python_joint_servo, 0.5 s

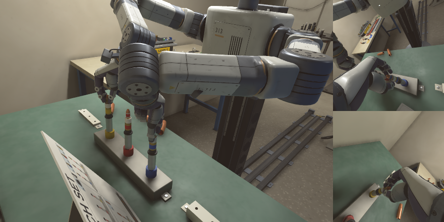R joints 108 14 -112 86 84 -102 139, 579 -103 184, 0 0 -100, 33 -94 0, 5, tips 17 37 124, 24 55 125, 6 57 125, -10 42 56, -22 42 51. L joints 90 24 -89 58 126 -100 -102, 578 127 181, 0 -1 -100, 75 66 -1, 23, tips 15 -28 124, 24 -66 125, 6 -66 125, -10 -40 66, -21 -39 60. Torso joints 685. Base. Camera 879 489 502, -60 -64 -48, -75 66 7
right.servo_j([1.877, 0.237, -1.954, 1.508, 1.472, -1.784, 2.418])
right.gripper.move(0.005)
right.move_thumb(0.017, 0.037, 0.124)
right.move_index(0.024, 0.055, 0.125)
right.move_middle(0.006, 0.057, 0.125)
right.move_ring(-0.010, 0.042, 0.056)
right.move_little(-0.022, 0.042, 0.051)
left.servo_j([1.578, 0.424, -1.550, 1.009, 2.205, -1.743, -1.775])
left.gripper.move(0.023)
left.move_thumb(0.015, -0.028, 0.124)
left.move_index(0.024, -0.066, 0.125)
left.move_middle(0.006, -0.066, 0.125)
left.move_ring(-0.010, -0.040, 0.066)
left.move_little(-0.021, -0.039, 0.060)
torso.move(0.685)
base.move(0.000, 0.000, 0.000)

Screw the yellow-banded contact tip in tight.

right.servo_j([1.936, 0.461, -1.984, 1.829, 1.183, -1.394, 1.844])
right.gripper.move(0.014)
right.move_thumb(0.016, 0.032, 0.124)
right.move_index(0.024, 0.061, 0.126)
right.move_middle(0.006, 0.061, 0.125)
right.move_ring(-0.010, 0.041, 0.060)
right.move_little(-0.022, 0.041, 0.054)
left.servo_j([1.577, 0.423, -1.550, 1.006, 2.204, -1.743, -1.778])
left.move_middle(0.007, -0.065, 0.125)
